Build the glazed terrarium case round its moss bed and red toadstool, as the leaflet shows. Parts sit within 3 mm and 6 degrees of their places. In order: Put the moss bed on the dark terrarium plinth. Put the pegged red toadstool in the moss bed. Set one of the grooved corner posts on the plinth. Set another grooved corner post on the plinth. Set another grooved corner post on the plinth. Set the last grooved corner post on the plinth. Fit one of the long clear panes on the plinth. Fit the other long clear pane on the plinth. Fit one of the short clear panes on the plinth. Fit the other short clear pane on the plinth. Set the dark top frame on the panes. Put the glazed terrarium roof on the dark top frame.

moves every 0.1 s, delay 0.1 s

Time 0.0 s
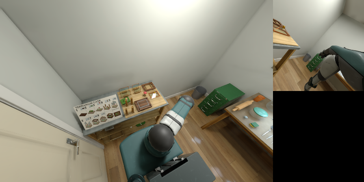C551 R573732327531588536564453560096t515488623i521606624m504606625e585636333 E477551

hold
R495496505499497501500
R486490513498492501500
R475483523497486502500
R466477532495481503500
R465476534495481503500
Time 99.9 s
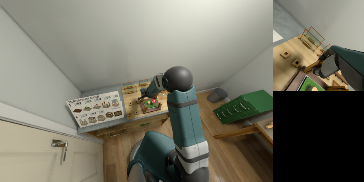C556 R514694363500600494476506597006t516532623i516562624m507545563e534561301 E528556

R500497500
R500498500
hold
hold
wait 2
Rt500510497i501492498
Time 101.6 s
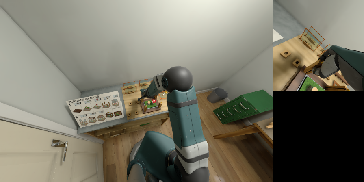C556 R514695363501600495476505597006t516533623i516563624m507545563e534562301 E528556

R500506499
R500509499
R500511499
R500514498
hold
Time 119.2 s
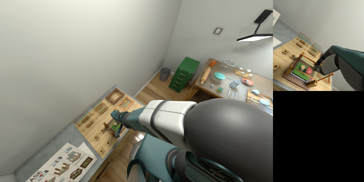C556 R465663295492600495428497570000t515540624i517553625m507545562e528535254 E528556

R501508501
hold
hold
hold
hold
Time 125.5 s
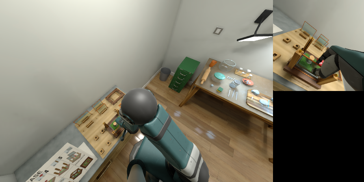C556 R465696295490599497428495569009t515530624i515564626m506544569e501558275 E528556

Rm500500502
Rm500500502
Rm500500502
Rm500500502
Rm500500502
Rm500500502
R500497500m500500502
R500492500
R501482499
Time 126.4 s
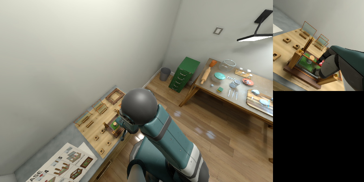C556 R465695295490599497428495569009t515529624i515564626m506544574e502556274 E528556

R501470499
R489468502500499500500
R472475506499497500500
R454487510499497500500
R442498513498497500500
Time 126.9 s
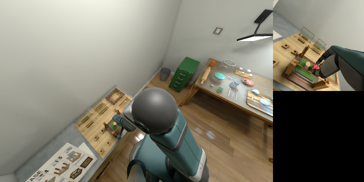C556 R457682297490599496426495567009t515529624i515564626m506544574e507548267 E528556

R438505514498497500500
R437507513498497500500
R436507513499497501500
R436506513499498501500
R437507513499499501500
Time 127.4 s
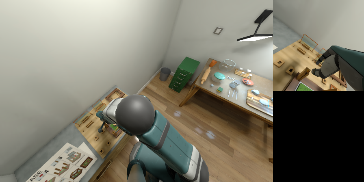C556 R421685305491599491422498563009t515529624i515564626m506544574e494561269 E528556

R437507513499499501500
R437507514499499501500
R437507514499500501500
R439507513499500501500
R443507512499500501500
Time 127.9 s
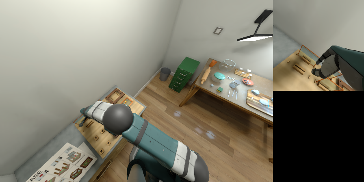C556 R391688311491599488421500562009t515529624i515564626m506544574e480583272 E528556

R455508510499500502500
R472511507
R486510504
hold
hold
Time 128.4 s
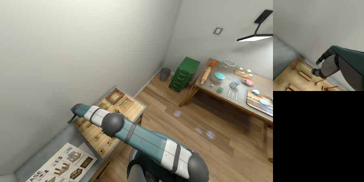C556 R374693315490599487421500562009t515529624i515564626m506544574e475601273 E528556

hold
hold
R500512500
R500522500
R500524500
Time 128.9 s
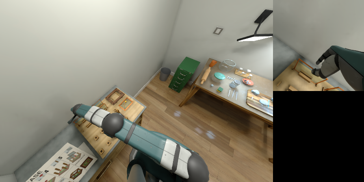C556 R374697315490599487421500562009t515529624i515564626m506544574e475605273 E528556

R500518501
R501509501
R501503500
hold
Rt500505500i501494500
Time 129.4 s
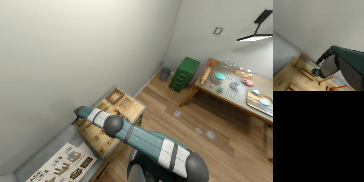C556 R374702315489599487421500562009t515529624i515564626m506544574e474609273 E528556

hold
Ri501494500
Rt500504500i501494500
Rt500504500i501494500
Rt499504500i500494500
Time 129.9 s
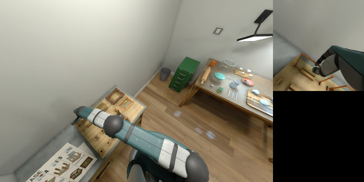C556 R374702315489599487421500562000t516536624i516556626m506544574e474609273 E528556

Rt499505500i500495499
Rt499505500
Rt501503499i501496499
Rt501506497i501492497m500500498
Rt501509496i502487495m500500497
